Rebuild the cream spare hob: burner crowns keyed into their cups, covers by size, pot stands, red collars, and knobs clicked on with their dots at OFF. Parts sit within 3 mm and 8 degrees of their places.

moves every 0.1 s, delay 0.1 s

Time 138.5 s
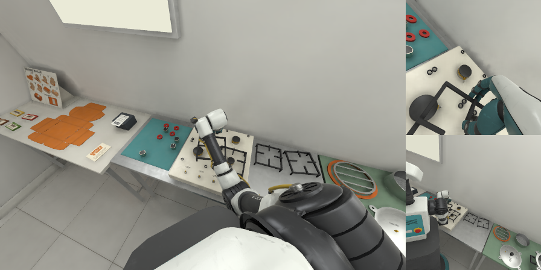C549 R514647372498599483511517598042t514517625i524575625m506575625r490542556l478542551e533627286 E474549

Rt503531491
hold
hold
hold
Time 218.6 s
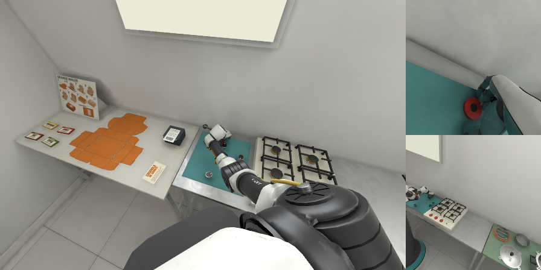C549 R534688401500600500555500583029t516516608i516577609m506543574r490540566l478539559e532617303 E474549

R499501499t500503499i500497499
R499501498t501505499i501495499
Ri501495500
Ri501495500
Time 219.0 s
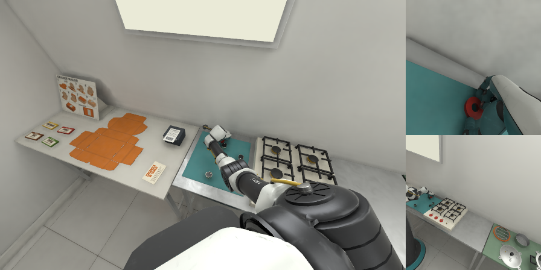C549 R534689401500600500555500583022t517521606i517573607m506543574r490540566l478539559e531616304 E474549

Rt500499500i500500501
Rt499500500i500497500m500500499r500500499
R500500498t499504499i500495498m500500497r500500497l501501498
Rt500507498i501493497
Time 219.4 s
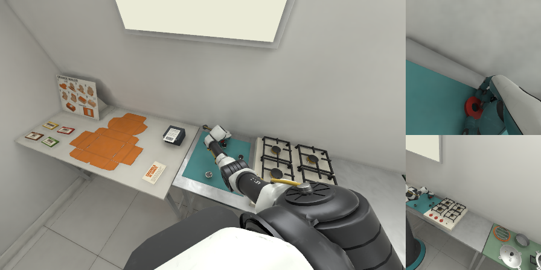C549 R534689401500600500555500583021t516521606i517571607m506543572r490540564l479539558e531616304 E474549

Rm500500497r500500497l501501497
Rt501508498i501492498m500500497r500500497
R500498499m500500497r500500497l500500498
R500495499t501507499m500500497r500500497l500500498
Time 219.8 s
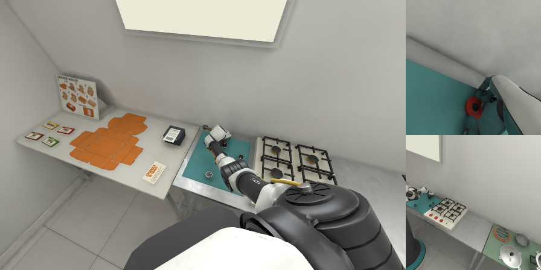C549 R534689401500600500555500583020t517522606i517571607m506543569r490540561l479540556e532616304 E474549

R500492499m500500497r500500497l500500498
R500490499
R500488499m500500497r500501497l500501498
R500481499
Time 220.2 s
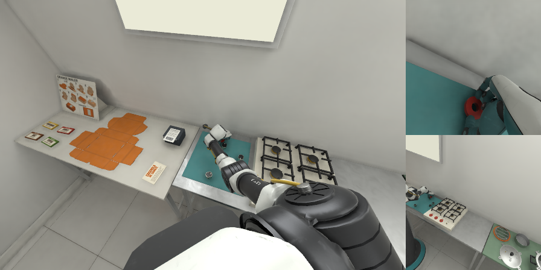C549 R534686400500600500555500583020t517522607i517571607m506543565r491541558l479541553e532617302 E474549

R499473499
R499464499m500501498r499501499l500501498
R499461498
R500458499
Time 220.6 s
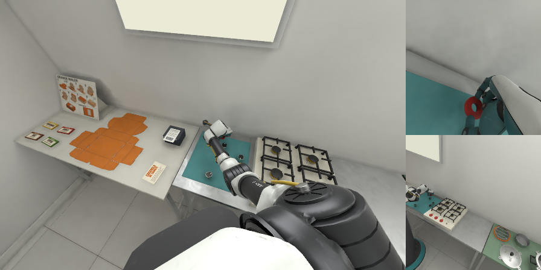C549 R534673401500600501555499583021t517522607i517571607m506544563r490542556l478542551e535619300 E474549

R500459498m500501499r500502499
R500463498
R500470498
R500480499
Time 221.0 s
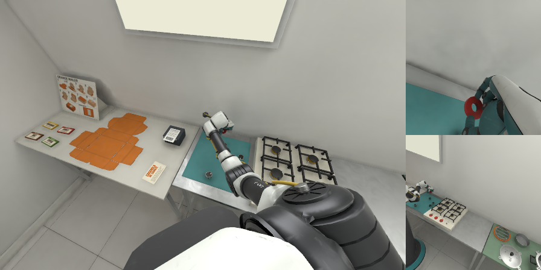C549 R534662400500600500555500583021t517522607i517571607m506545562r490543556l478542551e536619300 E474549

R499488500
R499495499
hold
hold
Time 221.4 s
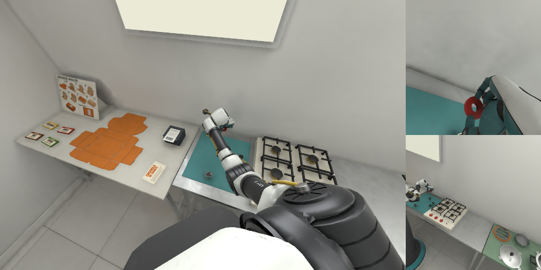C549 R534659401500600500556500583021t517522607i517571607m506545562r490543556l478542551e536619301 E474549

B500500499
B501503493
B502507480
R499498499500500499500 B503512464
R498497498 B504517451
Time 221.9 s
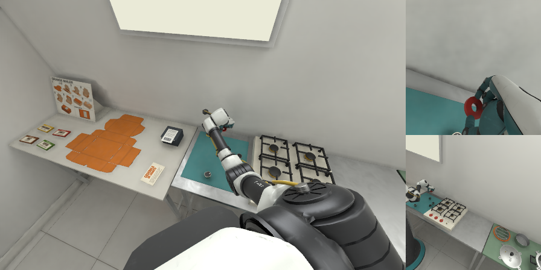C549 R534659400501600500556500583021t517522607i517571607m506545562r490543556l478542551e535619301 E474549

B506521440
B507524432
B508525426
B508526424
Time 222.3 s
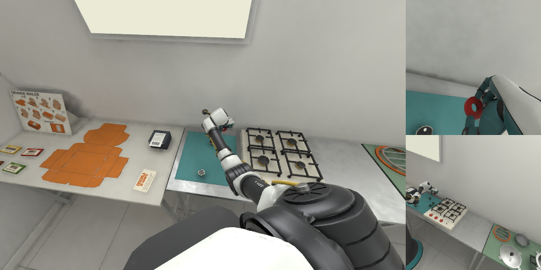C549 R534659401501600500555499583021t517522607i517571607m506545562r490543556l478542551e536619301 E474549

B508526426
B507524431
B506521439
B505517449
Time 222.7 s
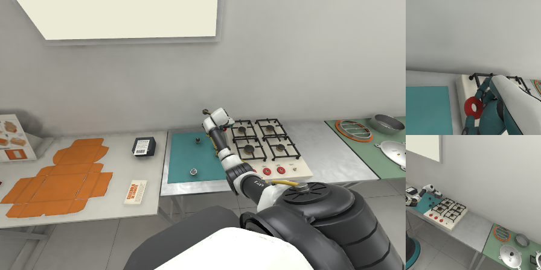C549 R535659401501600500555499583021t517522607i517571607m506545562r490543556l478542551e536619302 E474549

B503512463
B502508476
hold
hold
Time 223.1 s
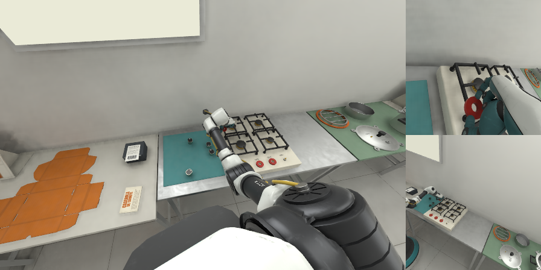C549 R535659401501600500555499583021t517522607i517571607m506545562r490543556l478542551e537619301 E474549

hold
hold
hold
R503497496500502500500
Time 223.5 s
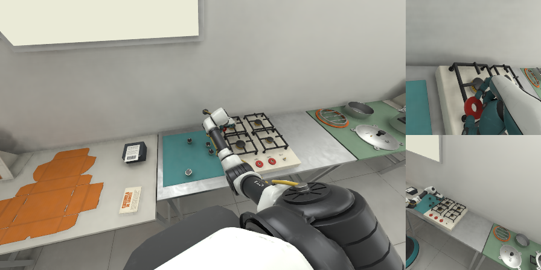C549 R534659400501600500555500583021t517522607i517571607m506545562r490543556l478542551e536619301 E474549

R510497493500505500500
R523496487500510500500
R535495480500515500500
R548494474500520500500
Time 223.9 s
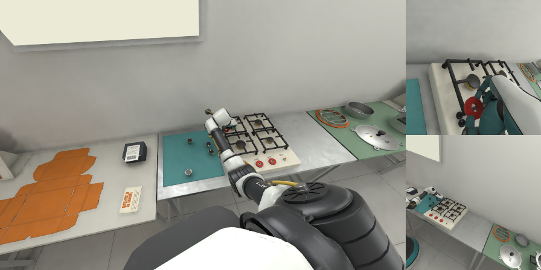C549 R542658397501600500565500576021t517522607i517571607m506545562r490543556l478542551e541620299 E474549

R555494469500523500500
R560495466500526500500
R563496464500528500500
R565498464500529500500
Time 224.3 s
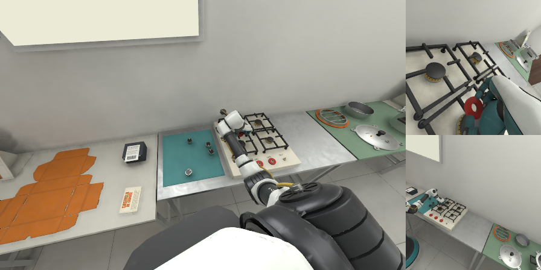C549 R568657383500600500588499547021t517522607i517571607m506545562r490543556l478542551e558621293 E474549

R566499463499529500500
R565501464499528500500
R565503464499528500500
R565506464499528499500
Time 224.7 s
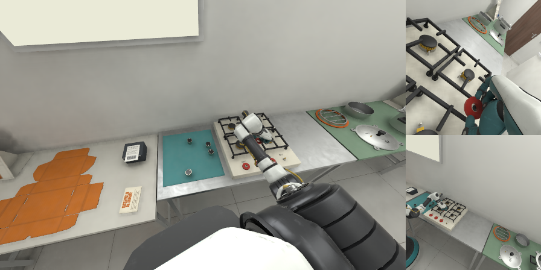C549 R593659370500600500599500511021t517522607i517571607m506545562r490543556l478542551e579615287 E474549

R563509465499528499500
R558513468500526500500
R551516472500523500500
R540516477500518500500
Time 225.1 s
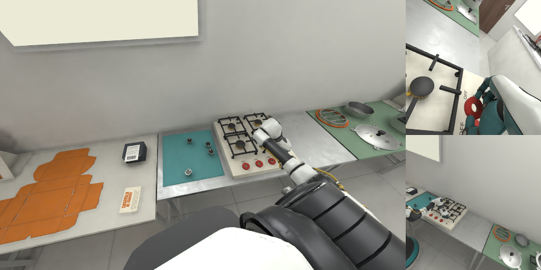C549 R614664358500600500598500478021t517522607i517571607m506545562r490543556l478542551e595604283 E474549

R530514483499513500500
R517509490500508500500t499508498
R508504495
R501501498
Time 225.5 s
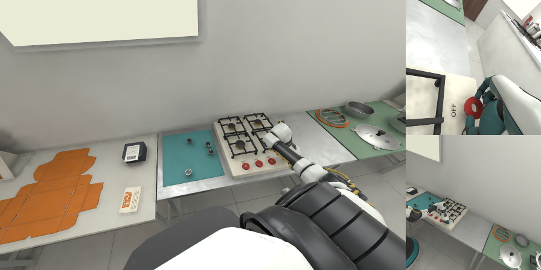C549 R621668355500600500595500468021t516522607i517571607m506545562r490543556l478542551e598602282 E474549

hold
hold
hold
R499500500
R499502500502500500500
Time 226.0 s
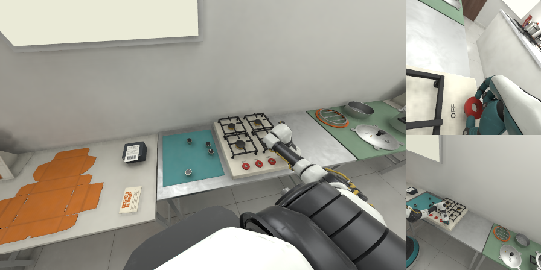C549 R621669355500600500595500469021t516522607i517571607m506545562r490543556l478542551e597602282 E474549

R499505500
R499505499
R499505499
R499504499501500499500
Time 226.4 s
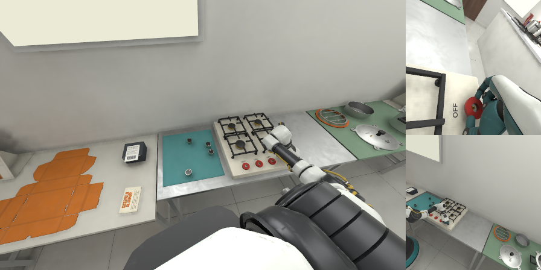C549 R621671355500600502595501468021t516522607i517571607m506545562r490543556l478542551e596604282 E474549

R499504500
R499503500
R499502500
R499501499
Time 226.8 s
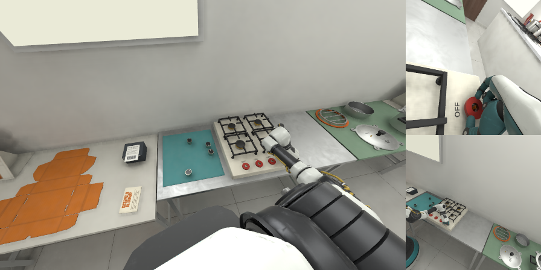C549 R621673355501600502595500468021t516522607i517571607m506545562r490543556l478542551e595605282 E474549

R499502499
R499502499
hold
Rt501507498
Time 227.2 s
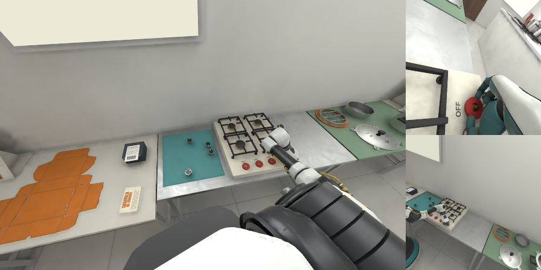C549 R621674354501600502595500468021t516522607i517571607m506545562r490543556l478542551e594606282 E474549

R499498500
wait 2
Rt500504499i500496499
R499497499t499500500i500499500
R499496499t500498500i500502500
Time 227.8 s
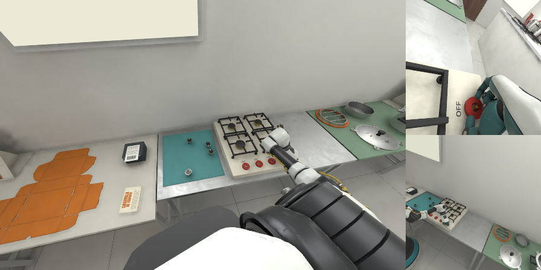C549 R621674355501600503595500468021t516522607i517571607m506545562r490543556l478542551e594606282 E474549

R499495500t499495500i499504500
R499496500t497491504i498509504m500499503r500499502l500499501
R499495500t499492504i499509504m500499506r500496504l501497503
R499494499t500495503i499506503r500499505l500499504
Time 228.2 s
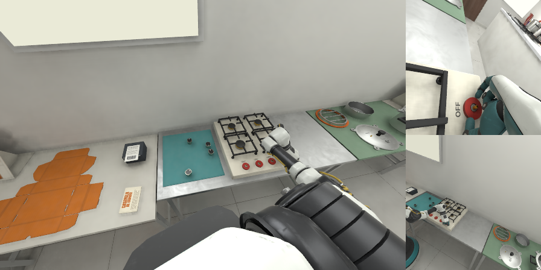C549 R621673355501600503595500468031t515515609i516578610m506545564r490543557l478541551e595605282 E474549

R499491499t501499501m500500506r500499503l500499503
R497485499m500500506r500501505l500501504
R493478501500498500500i500499500l501499505
R483472502499494500500m500500503
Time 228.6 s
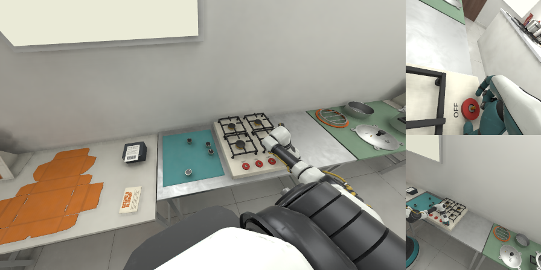C549 R621670355501600503595500469035t515512611i515582612m506544572r490541562l478540556e598602281 E474549

R472469504499490500500r500500502
R457471507499485500500
R446476509500482500500r500499501
R436481511500479500500m500500501r500499501
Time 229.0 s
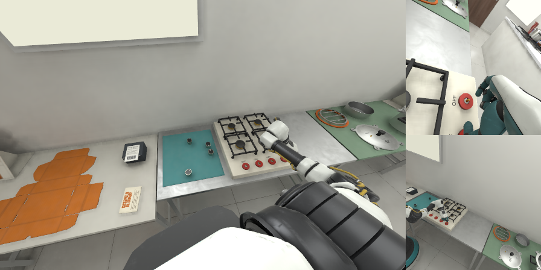C549 R606658357501600502599500487034t515513611i515581612m506544574r490541565l479539559e599601281 E474549

R431484512499479500500
R428488512499479500500
R429491512499481500500
R429494512500483500500
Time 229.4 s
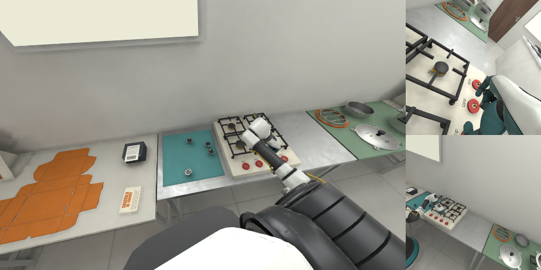C549 R580654361500600501599500514034t515513611i515581612m506544574r490540566l479539559e580618281 E474549

R427496513500484500500
R428499513500486500500
R429501512499487500500
R430504512500489500500
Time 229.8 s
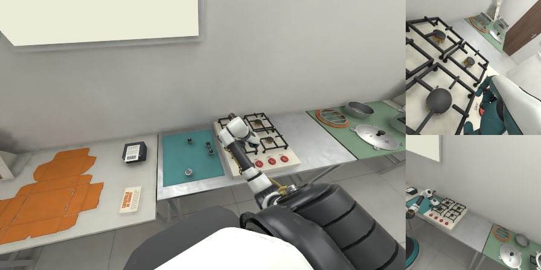C549 R553653366500600500595500532034t515513611i515581612m506544574r490540566l479539559e550627283 E474549

R431508512500491500500
R435515511500493500500
R442521509500495500500
R451530507500496500500
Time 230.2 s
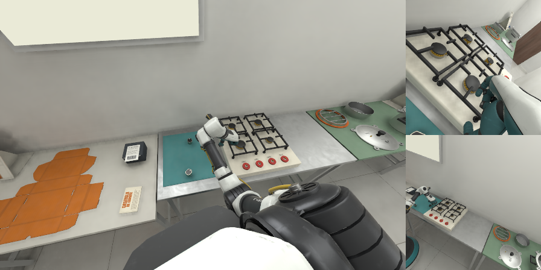C549 R532657370500600500591500541034t515513611i515581612m506544574r490540566l479539559e527627284 E474549

R459535506
R470532504501498501500
R479525503501499501500
R489514501
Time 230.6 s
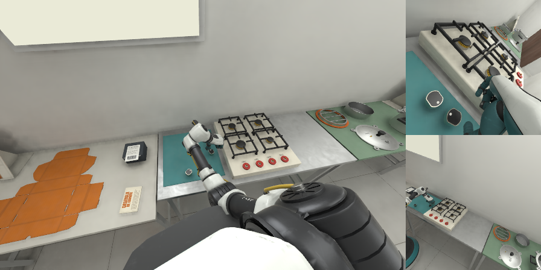C549 R517670372500600499590500544034t515513611i515581612m506544574r490540566l479539559e519625285 E474549

R494507500
hold
hold
hold
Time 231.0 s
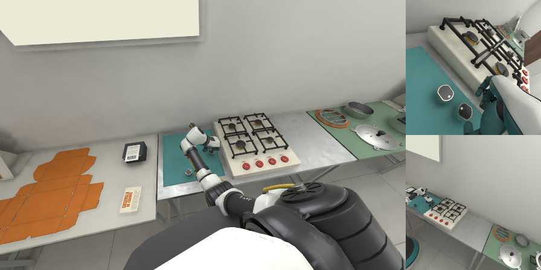C549 R515673373500600500590500544034t515513611i515581612m506544574r490540566l479539559e518624285 E474549

hold
Rt500498503i500503504m500499504
Rt501492509i502511511m499504522
Rt500484512i504519512m498528543
Rt501479509i506519508m500552544
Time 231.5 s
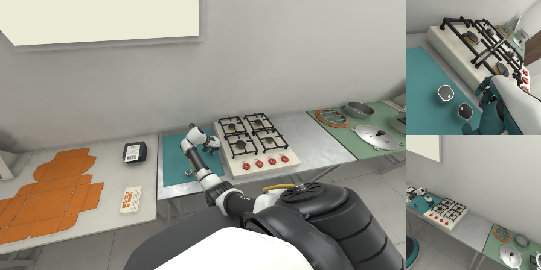C549 R515673373500600500590500544060t516501622i518597624m504556608r490540566l479539559e518624285 E474549

Rt499484504i505510503m501553528
Rt500491500i505502501m502538509
Ri503502500m501518501
hold
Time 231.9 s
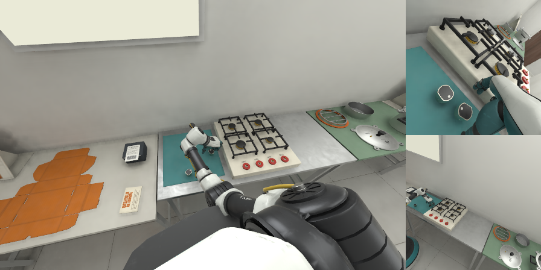C549 R515673373500600500590500544096t515489623i523603625m506603626r490540566l479539559e518624285 E474549

Rt500499500
hold
Rt499510501i500495501m500495499
R500499498t500516501i500488501m500489499
R500500498t500515501i500487501m500489500
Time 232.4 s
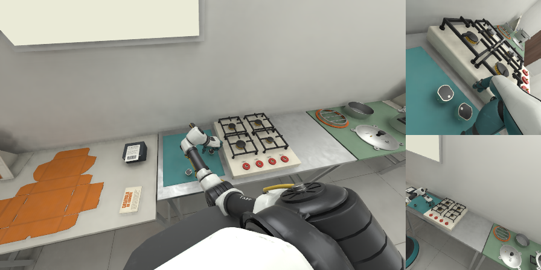C549 R515674373500600500590500544082t515500624i523597626m506598625r490540566l479539559e518624285 E474549

R500504498t500512500i500489500m500487500
R500508498t500512500i500489500m500487500
R500511498t500507500i500489500m500488500
R500512498t500503500i500501500m500499500
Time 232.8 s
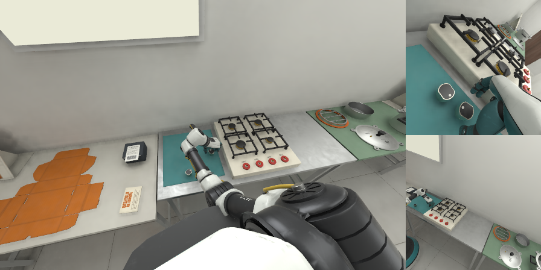C549 R515677372500600500590500544058t515511624i523584626m506585625r490540566l479539559e518624285 E474549

R499511499t500506500i500500499m500499500r500500499
R499510499500500499500t500502500i500497500m500497500r499500500
R499507500t500503500i500496500m500496500r500500499
R499505499t500499500i500496500m500496500r500500501
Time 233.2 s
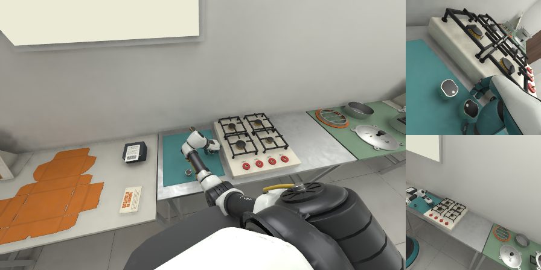C549 R515681373501600500590499544052t515514624i523582626m506582625r490540566l479539559e518624286 E474549

Rt500504500m500499500r501500500
Rt500499500i501500500r500500501
Ri500499500m500499500
Ri500499500
hold
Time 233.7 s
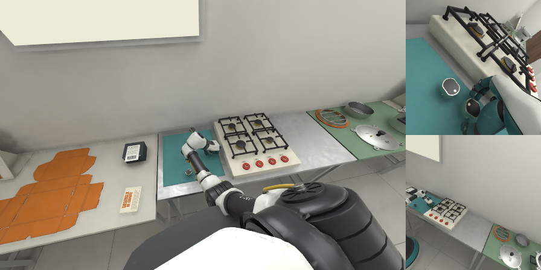C549 R515682372501600500590500544051t515514624i524580625m506580625r490540566l479539559e518624286 E474549

R500498499t500505500i500495500m500495500
Rt500505500
Ri500495500m500495500
Rt500504500i500495500m500495500
Rt500504500i500495500m500495500
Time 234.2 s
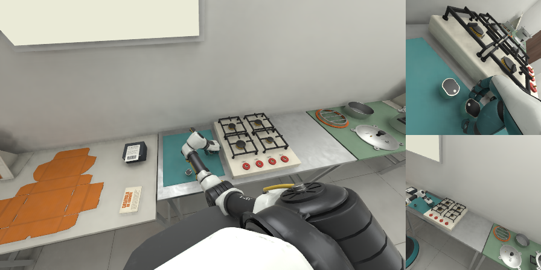C549 R515682372501600500590500544039t515519624i524573625m506573625r490540566l479539559e518624286 E474549

Rt500504500i500495500m500495500
Rt500504500i500495500m500495500
Rt500504500i500495500m500495500
Rt500504500i500495500m500495500
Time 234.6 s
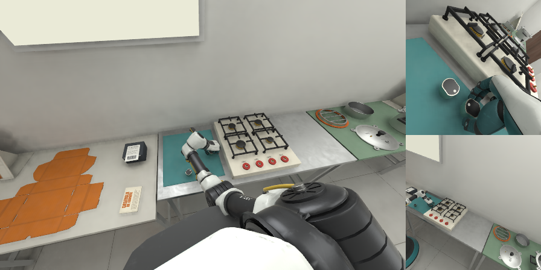C549 R515682373501600500590499544029t515523625i524568626m506567626r490540566l479539559e518624286 E474549

Rt500501500i500499500m500499500
R499497499t500509498i500497499m500497499r500500499l500500499
R499496499t501517496i499493498m500493497r500500497l500500497
R500495499t502522494i499490497m500490496l501500497
R501493499r500500497
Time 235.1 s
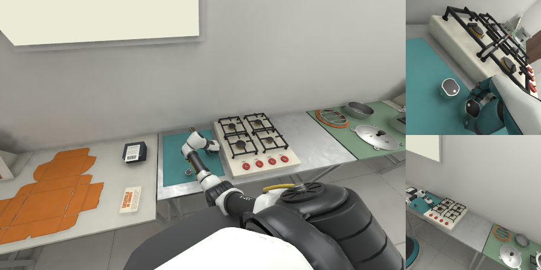C549 R515681373501600500590500544027t515525624i524567625m506567625r490540564l479539558e518624285 E474549

R503488500t502521494i498488497m500489496r500500497l501501497
R507480501
R514470504500501500500r500500497
R521461506500502500500t502522494i499489497m499489496r500500497l500500498
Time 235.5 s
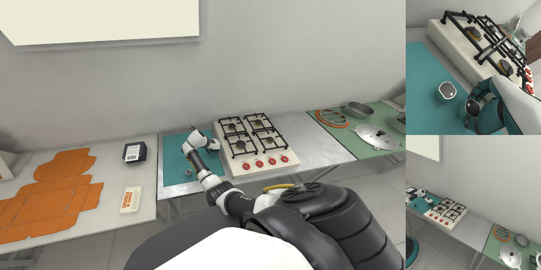C549 R517676373501600500590500544026t515525624i523567625m507567625r490540561l479540555e520625286 E474549

R528455508500503500500
R533454508500503500500r500501497l500500498
R539458506500503500500
R546463504500504500500
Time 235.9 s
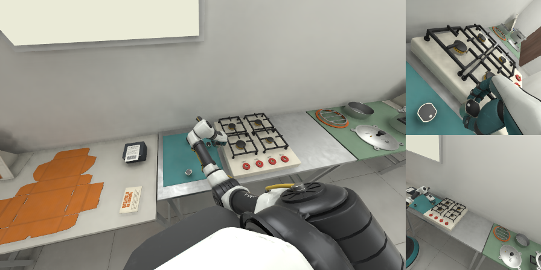C549 R530659377500600500591500541026t515525624i524567625m506567625r490541558l479540552e528624290 E474549

R554472499500505500500r499501499l500501499
R558481494500506500500
R561490485500507500500
R563495475500507500500r500502499l500501499
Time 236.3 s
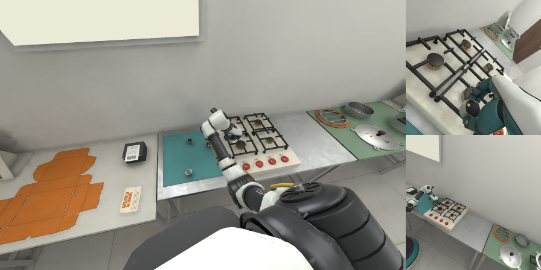C549 R549651376500600500594500535026t515525624i524567625m506567625r490541557l478541551e546624291 E474549

R560500465499507499500
R554504459500506499500
R545510454500506500500
R538515451500506500500
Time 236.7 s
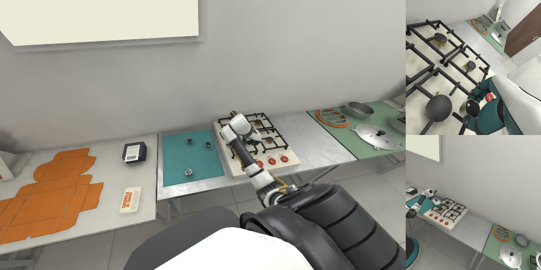C549 R571653363500600500596500526026t515525624i524567625m506567625r490543556l478542551e574622279 E474549

R529516457499505500500
R520515466
R511511479499502500500
R504508489
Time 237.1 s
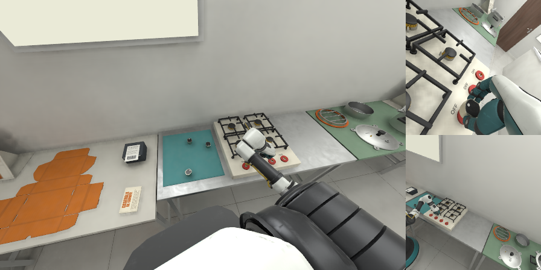C549 R581659348500600500598500521026t515525624i524567625m506567625r490543556l478542551e590614269 E474549

R501503496
hold
R499499500
hold
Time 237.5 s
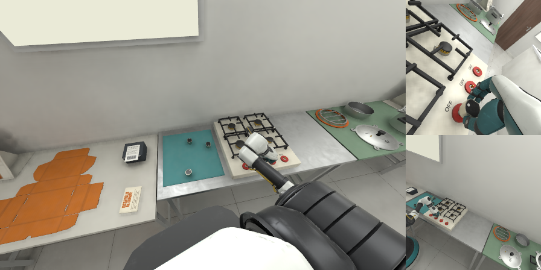C549 R582661346500600500598500520026t515525624i524567625m506567625r490543556l478542551e591614268 E474549

hold
hold
hold
R498499501
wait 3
R499499500
R499501500501501499500
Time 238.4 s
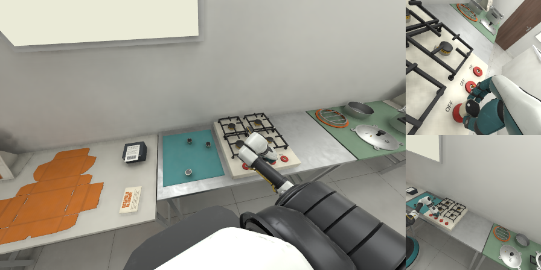C549 R582661347500600500598500520026t515525624i524567625m506567625r490543556l478542551e590614268 E474549

R498503500501501498500
R498504500
R498504500501500499500
R499503500
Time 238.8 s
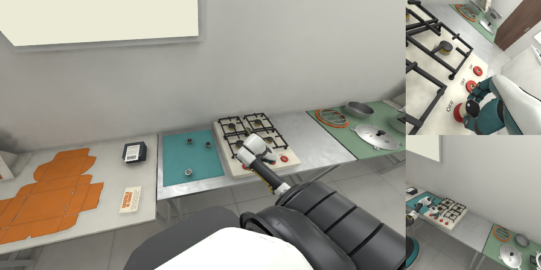C549 R582663347502600501598498519026t515525624i524567625m506567625r490543556l478542551e588617267 E474549

R499503500
R499503500
R499503500
R499503500
